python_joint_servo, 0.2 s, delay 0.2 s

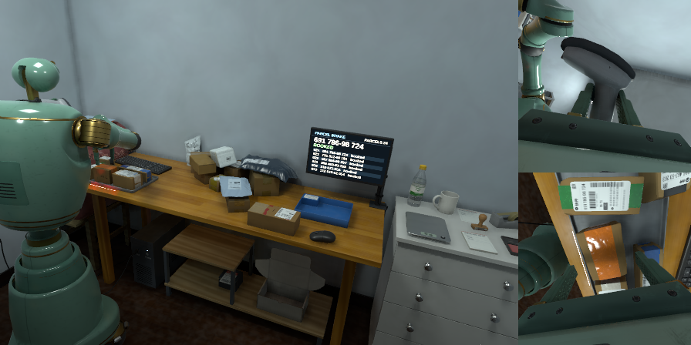R joints 76 3 -69 72 105 -123 26, 527 13 128, 0 1 -100, 98 -20 0, 101. L joints 34 19 15 106 151 -89 96, 477 217 426, 14 -90 42, 40 44 80, 39. Torso joints 288. Base. Camera -1092 -1000 786, 93 9 -37, 12 -99 6
right.servo_j([1.328, 0.053, -1.213, 1.255, 1.824, -2.142, 0.461])
right.gripper.move(0.101)
left.servo_j([0.587, 0.329, 0.259, 1.846, 2.630, -1.558, 1.667])
left.gripper.move(0.039)
torso.move(0.288)
base.move(0.000, 0.000, 0.000)

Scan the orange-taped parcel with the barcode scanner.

right.servo_j([1.320, 0.046, -1.219, 1.244, 1.799, -2.134, 0.445])
left.servo_j([0.587, 0.330, 0.259, 1.847, 2.629, -1.556, 1.670])
left.gripper.move(0.029)
